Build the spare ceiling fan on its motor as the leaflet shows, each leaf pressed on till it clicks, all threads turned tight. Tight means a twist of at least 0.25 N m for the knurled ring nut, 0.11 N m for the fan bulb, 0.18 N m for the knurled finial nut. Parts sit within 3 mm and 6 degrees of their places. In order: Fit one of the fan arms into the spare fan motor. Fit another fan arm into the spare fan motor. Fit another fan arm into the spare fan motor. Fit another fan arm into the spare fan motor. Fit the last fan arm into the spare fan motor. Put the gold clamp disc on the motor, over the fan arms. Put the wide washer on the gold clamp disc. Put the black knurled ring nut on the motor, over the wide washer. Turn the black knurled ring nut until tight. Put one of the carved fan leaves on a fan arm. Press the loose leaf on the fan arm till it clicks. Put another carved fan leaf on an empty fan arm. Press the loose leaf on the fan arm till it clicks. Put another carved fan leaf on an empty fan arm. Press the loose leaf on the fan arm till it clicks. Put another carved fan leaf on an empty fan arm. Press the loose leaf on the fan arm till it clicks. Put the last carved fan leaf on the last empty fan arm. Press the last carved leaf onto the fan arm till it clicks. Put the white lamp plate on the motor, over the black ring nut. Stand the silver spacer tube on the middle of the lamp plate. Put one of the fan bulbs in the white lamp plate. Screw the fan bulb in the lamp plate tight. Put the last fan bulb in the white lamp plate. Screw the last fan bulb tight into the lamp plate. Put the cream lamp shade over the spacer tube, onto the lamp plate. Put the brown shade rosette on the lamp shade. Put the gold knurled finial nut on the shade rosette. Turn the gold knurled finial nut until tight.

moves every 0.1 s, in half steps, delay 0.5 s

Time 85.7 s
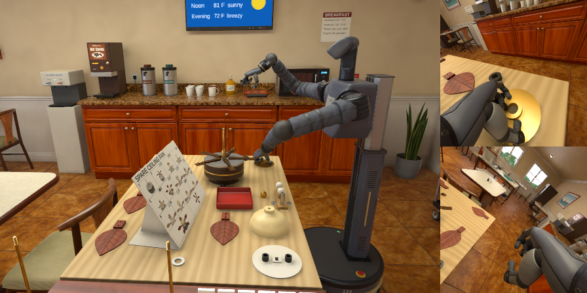C518 R546561732483598502402483508016t518525607i517569608m507544574r490540566l478539560e631566766 L565664672531591529568500427032t516485608i516421609m507456574r490460566l478461560e567585568

Lt498501501
hold
hold
Lt500496498i501505498
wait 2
L500500500t500495499i500505500
Li500505500
Lt500501500i499500500
Lt501496499i501504498m500500499r500500499l500500499
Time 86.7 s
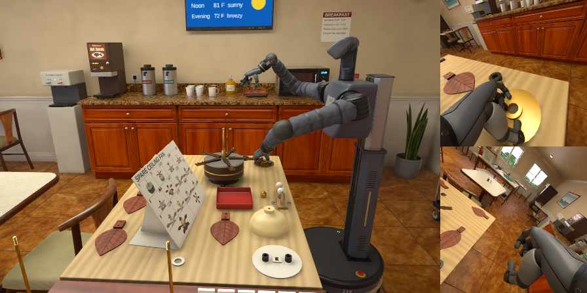C518 R546561732483598502402483508016t518525607i517569608m507544574r490540566l478539560e631566766 L565664672531591529568500427031t516485608i516422609m507456574r490460566l478461560e567585568

Lt501490498i502510496m500500497r500500497l501500497
Lt501486497i502513495
Lm500500497r500500497l501499497
Lt501485496i502514495m500500497r500500497
Lm500500497r500500497l500500498
Lm500500497r500500497l500500498
Lm500500497l500500498
